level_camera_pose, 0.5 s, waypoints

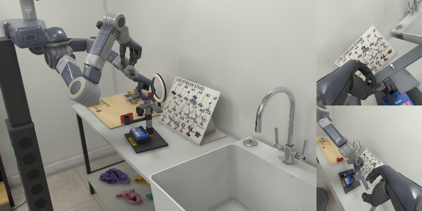R -159 333 1410, -15 98 10, 56 0 83, 35, tips 15 22 125, 23 71 125, 7 72 125, -10 41 66, -22 39 59. L -105 573 1635, 1 100 0, -94 1 -35, 25, tips 15 -27 124, 24 -66 125, 7 -67 125, -10 -43 56, -22 -42 51. Base. Camera 828, -3 36 93, 100 8 0
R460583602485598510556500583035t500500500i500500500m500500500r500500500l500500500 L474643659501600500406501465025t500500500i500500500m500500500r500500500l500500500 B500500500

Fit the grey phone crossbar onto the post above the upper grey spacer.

R460583602485598510556500583036l500500499 L474649659501600500406501465010t502480494i498510497m500508497
